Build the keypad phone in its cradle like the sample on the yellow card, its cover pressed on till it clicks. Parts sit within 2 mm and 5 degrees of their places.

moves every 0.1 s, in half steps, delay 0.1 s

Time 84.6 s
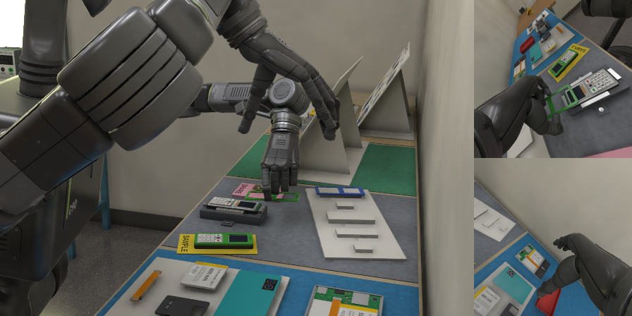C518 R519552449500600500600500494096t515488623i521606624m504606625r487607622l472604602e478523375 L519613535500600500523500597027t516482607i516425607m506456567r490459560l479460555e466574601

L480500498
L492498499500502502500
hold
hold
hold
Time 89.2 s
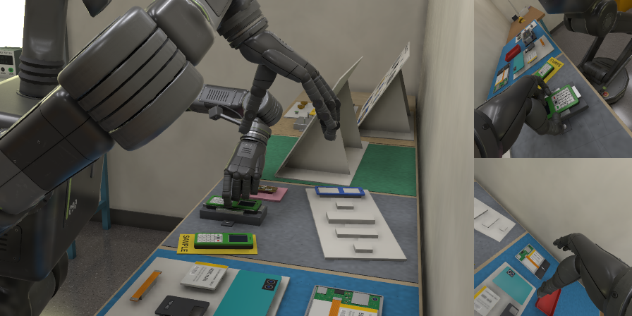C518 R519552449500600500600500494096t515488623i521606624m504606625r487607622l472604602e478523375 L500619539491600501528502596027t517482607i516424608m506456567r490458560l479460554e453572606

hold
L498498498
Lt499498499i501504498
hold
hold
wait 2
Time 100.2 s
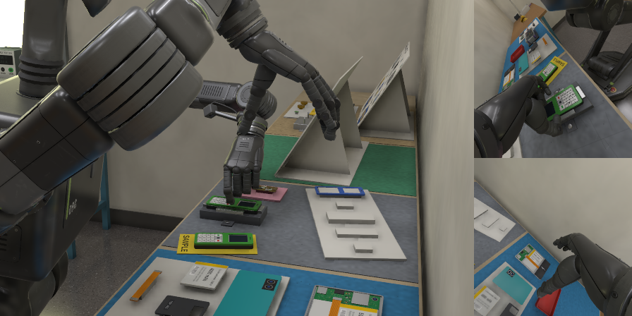C518 R519552449500600500600500494096t515488623i521606624m504606625r487607622l472604602e478523375 L502616538500600499527501596031t515485610i516422610m506457572r490460565l479461558e451571607

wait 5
L498500498t501495497i501506498
L498502498t502489498i502512499
L498502498t501489498
L498502498t500496500i500505500
Li500504500
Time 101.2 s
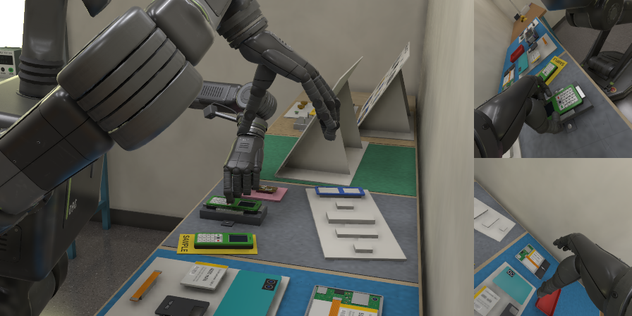C518 R519552449500600500600500494096t515488623i521606624m504606625r487607622l472604602e478523375 L502616538500600499527501596020t517477607i517430608m506457574r490459566l479461559e451571607

L498500498t500501500
hold
Lt500496499
L498500498t500498499i500502499m500500499
L498504498t500498499i500503498m500500497r500500497l500500498
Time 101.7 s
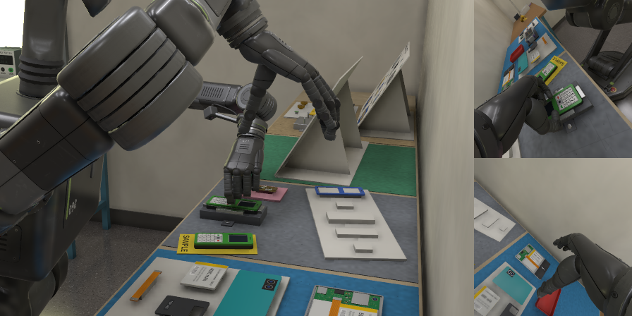C518 R519552449500600500600500494096t515488623i521606624m504606625r487607622l472604602e478523375 L502617538500600499527501596017t517476607i517433608m506457574r490459566l479461559e451571607

L498506498t500501500i500500499m500499500r500501500l501500500
L498506500t501498500i500499500m500500501
L498506500r500500502l500500501
L498504500
L498504498
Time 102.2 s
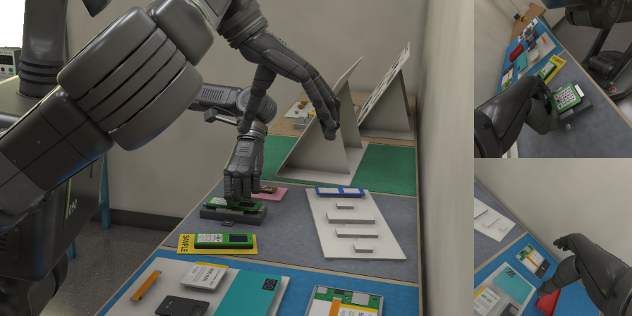C518 R519552449500600500600500494096t515488623i521606624m504606625r487607622l472604602e478523375 L502618538500600499526501596013t517473606i518434607m506457574r490460566l479461559e451571607

Lt500500501
L498506498i500499501
L498512500
L498518500i499499502
L498524502
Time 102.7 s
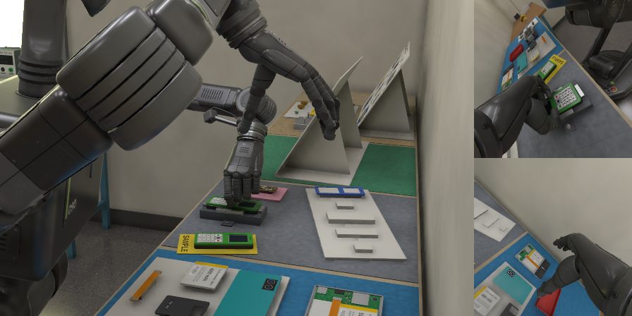C518 R519552449500600500600500494096t515488623i521606624m504606625r487607622l472604602e478523375 L502619538500600499526501596012t518472606i518434606m506457574r490460566l478461559e451572607

L498528502
L500532502t500501503i499499503
L500534502
Lt500500502i500500502r500500499
Lt500498501i500501501m500500497r500500497l501500498
hold
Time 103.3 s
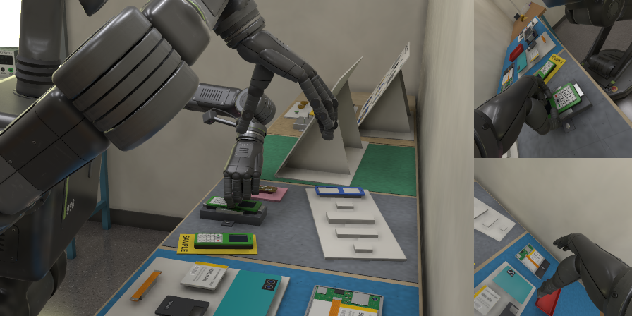C518 R518552449500600500600500494096t515488623i521606624m504606625r487607622l472604602e478523375 L502619538501600498526501597012t517472605i518433606m506457574r490460566l478461559e450572607

Lm500500497r500500497l501500497
Lm500500497r500500497
hold
Lt501501503m500500497r500499498l500499498
hold
L500518502t500502504i499499504
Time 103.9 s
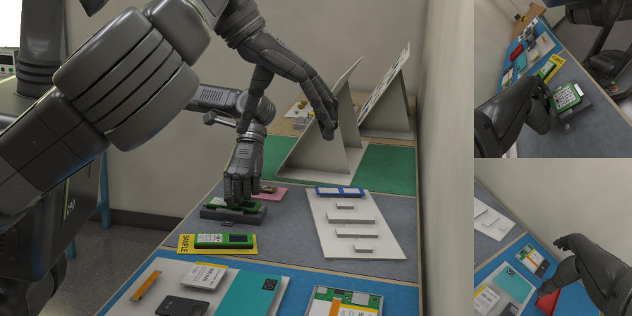C518 R518552449500600500600500494096t515488623i521606624m504606625r487607622l472604602e478523375 L502620538501600498526502596009t516469602i518434604m506457569r490460561l479461556e450572607

L498498500t499509508i498493508m500500502r499500502l500500502
L498478500t497517512i497486511m500500506r499501505l500502503
L498458500t496518510i497482510m500500506
L494438499t498518506i498482507r500501503l500501503
L490416498t500510502i500492502r500500502
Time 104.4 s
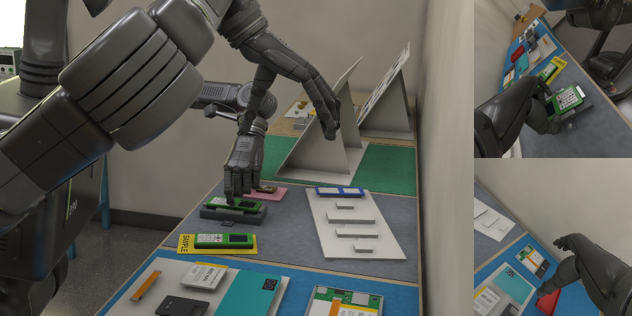C518 R519552449500600500600500494096t515488623i521606624m504606625r487607622l472604602e478523375 L502614538500600499526501596032t514485614i515419615m506457573r490460565l479462558e451571607

L486406499t501504501i500498500e502480500
L481404503e500478500
L479412504t501499500i500501500
L477426504t501499500i500501500
L479444502
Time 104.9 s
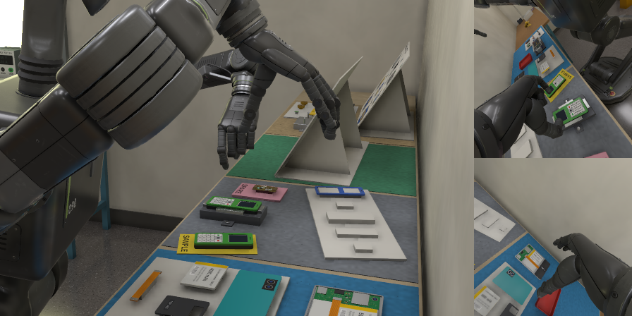C518 R519552449500600500600500494096t515488623i521606624m504606625r487607622l472604602e478522375 L498593539500600499527501596041t515491615i515415616m506457574r490460566l478461559e451567607

L484458501
L490474500
hold
L498496500
hold
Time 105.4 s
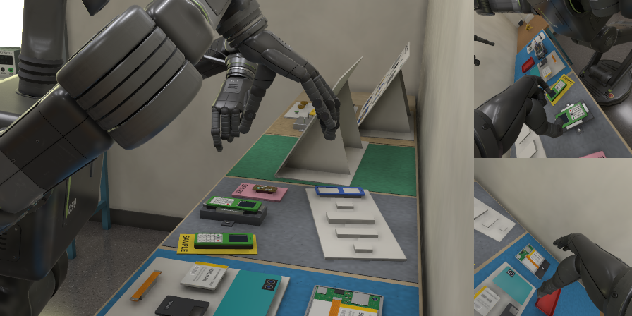C518 R519552449500600500600500494096t515488623i521606624m504606625r487607622l472604602e478522375 L496586540500600499526501596040t515491616i515416616m506457574r490460566l478461559e451566607

hold
hold
hold
hold
hold
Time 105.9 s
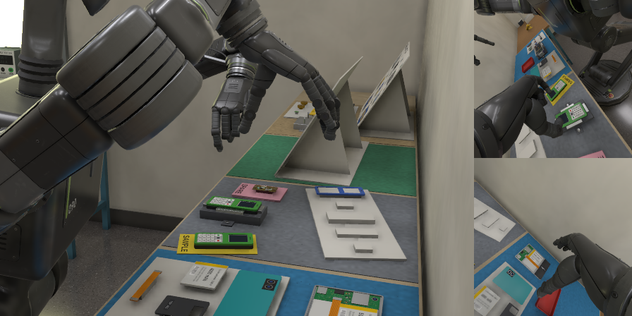C518 R519552449500600500600500494096t515488623i521606624m504606625r487607622l472604602e478522375 L496586540500600499526501596040t515491616i515416616m506457574r490460566l478461559e451566607

hold
hold
hold
hold
hold
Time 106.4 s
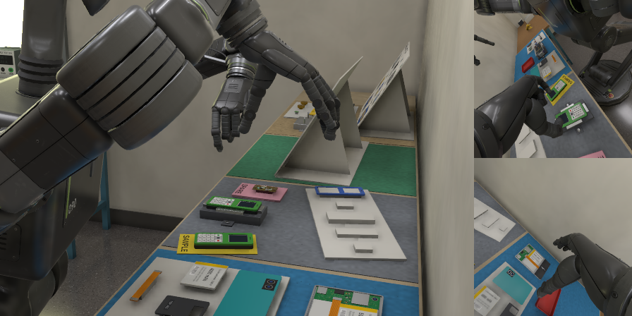C518 R519552449500600500600500494096t515488623i521606624m504606625r487607622l472604602e478522375 L496586540500600499526501596040t515491616i515416616m506457574r490460566l478461559e451566607

done
